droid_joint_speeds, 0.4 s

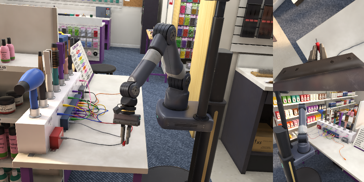R joints -54 45 82 17 37 -33, 356 472 75, 3 35 -94, 96 -26 -6, 11. Torso joints 523. Base. Camera 350 1421 661, -3 -94 -35, -100 0 7

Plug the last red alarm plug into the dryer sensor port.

[0.39, 0.08, -0.30, 0.02, 0.03, 1.04, 1.00, 0.000, 0.000, 0.000, 0.000]
